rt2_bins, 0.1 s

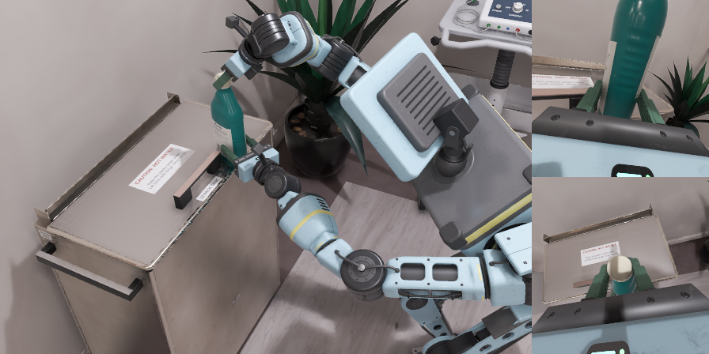R 638 -358 1094, 52 -43 -74, -63 -77 0, 40. L 626 -334 906, 43 -90 5, -90 -43 1, 59. Camera 731 914 1858, -11 -75 -65, -98 18 -5

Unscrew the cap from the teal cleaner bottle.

0 128 128 128 128 128 128 185 128 128 128 128 127 128 83
